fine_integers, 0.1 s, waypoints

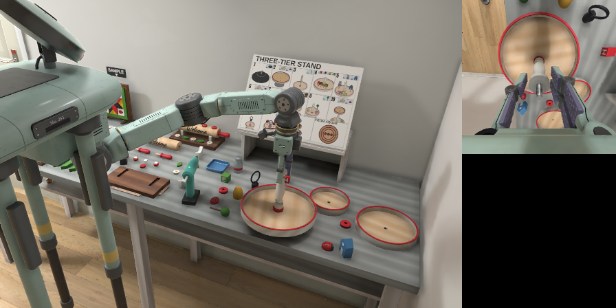R 471 -554 187, 0 0 -100, 100 8 0, 43. Base. Camera -504 -819 816, 79 36 -49, 42 -91 1
47054,-55351,18722,-21331,-23021,-42,4314,0,0,0

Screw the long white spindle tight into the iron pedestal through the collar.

47096,-55270,18692,-14853,-27645,-34,4318,1,22,0
